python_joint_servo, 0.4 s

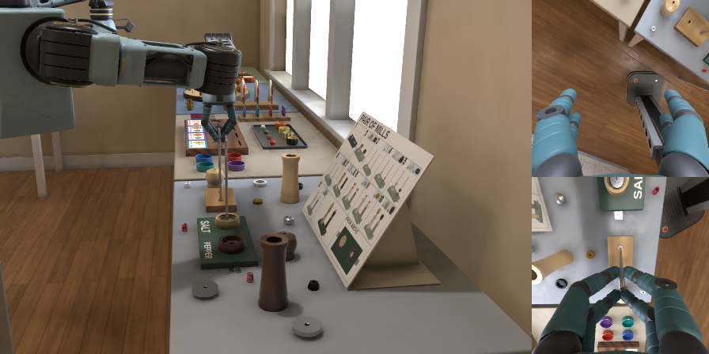R joints 81 12 -81 74 -101 94 91, 518 -13 198, 0 0 -100, -86 51 0, 2, tips 18 -7 132, 19 11 131, -19 6 131, -19 -6 131. L joints 136 79 -114 126 -70 102 -42, 355 300 341, 0 0 -100, 0 -100 0, 112, tips 19 66 131, 19 -66 131, -19 -66 131, -19 66 131. Torso joints 753. Base. Camera -269 -1203 542, 59 75 -31, 79 -62 1
right.servo_j([1.413, 0.210, -1.414, 1.286, -1.757, 1.640, 1.594])
right.gripper.move(0.002)
right.move_thumb(0.018, -0.007, 0.132)
right.move_index(0.019, 0.011, 0.131)
right.move_middle(-0.019, 0.006, 0.131)
right.move_ring(-0.019, -0.006, 0.131)
left.servo_j([2.375, 1.372, -1.991, 2.203, -1.230, 1.780, -0.737])
left.gripper.move(0.112)
left.move_thumb(0.019, 0.066, 0.131)
left.move_index(0.019, -0.066, 0.131)
left.move_middle(-0.019, -0.066, 0.131)
left.move_ring(-0.019, 0.066, 0.131)
torso.move(0.753)
base.move(0.000, 0.000, 0.000)

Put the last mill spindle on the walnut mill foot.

right.servo_j([1.444, 0.212, -1.394, 1.292, -1.735, 1.673, 1.596])
right.gripper.move(0.000)
right.move_thumb(0.019, 0.004, 0.126)
right.move_index(0.019, -0.008, 0.123)
right.move_middle(-0.019, -0.009, 0.123)
right.move_ring(-0.019, 0.009, 0.123)
